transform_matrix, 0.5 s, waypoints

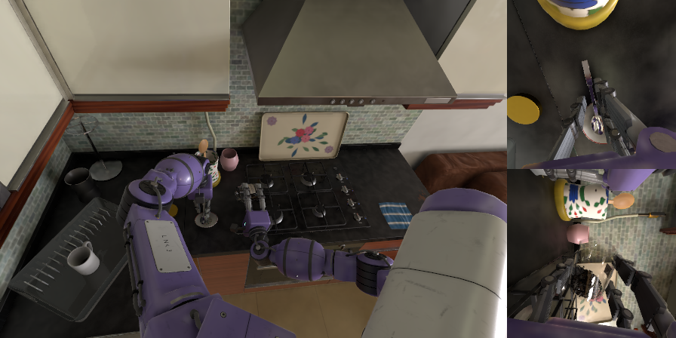R 648 119 112, 99 16 -4, 7 -18 98, 68. L 632 306 26, -6 -1 -100, 10 -99 0, 22. Camera 67 178 931, 66 -7 -75, -2 -100 8
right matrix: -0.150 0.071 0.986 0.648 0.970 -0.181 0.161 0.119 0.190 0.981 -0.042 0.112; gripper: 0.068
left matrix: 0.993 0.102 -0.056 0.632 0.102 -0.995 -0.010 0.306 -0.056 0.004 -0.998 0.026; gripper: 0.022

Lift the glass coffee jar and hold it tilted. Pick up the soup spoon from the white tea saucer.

right matrix: -0.150 0.071 0.986 0.649 0.970 -0.181 0.161 0.120 0.190 0.981 -0.041 0.112; gripper: 0.059
left matrix: 0.994 0.102 0.031 0.646 0.102 -0.995 0.001 0.307 0.031 0.002 -1.000 0.040
